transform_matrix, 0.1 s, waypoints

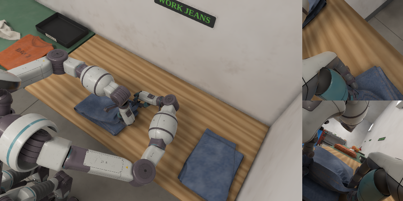R 677 -339 64, -6 49 -87, 8 87 49, 2, tips 21 49 152, 29 71 155, 5 71 154. L 528 -321 64, 14 49 -86, 7 86 50, 1, tips 21 -49 152, 30 -71 154, 6 -71 154. Base. Camera -81 -819 1348, 52 27 -81, 51 -86 4
right matrix: -0.995 0.081 -0.064 0.677 0.039 0.868 0.495 -0.339 0.096 0.490 -0.867 0.064; gripper: 0.002; thumb: 0.021 0.049 0.152; index: 0.029 0.071 0.155; middle: 0.005 0.071 0.154
left matrix: -0.988 0.066 0.140 0.528 0.126 0.865 0.486 -0.321 -0.089 0.498 -0.863 0.064; gripper: 0.001; thumb: 0.021 -0.049 0.152; index: 0.030 -0.071 0.154; middle: 0.006 -0.071 0.154
base: 0.000 0.000 0.000

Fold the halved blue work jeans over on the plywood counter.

right matrix: -0.995 0.081 -0.063 0.677 0.042 0.882 0.470 -0.339 0.093 0.465 -0.880 0.066; gripper: 0.011; thumb: 0.022 0.040 0.153; index: 0.030 0.075 0.155; middle: 0.006 0.075 0.154
left matrix: -0.989 0.070 0.132 0.529 0.123 0.886 0.448 -0.320 -0.085 0.459 -0.884 0.067; gripper: 0.015; thumb: 0.021 -0.037 0.154; index: 0.030 -0.077 0.155; middle: 0.006 -0.077 0.155
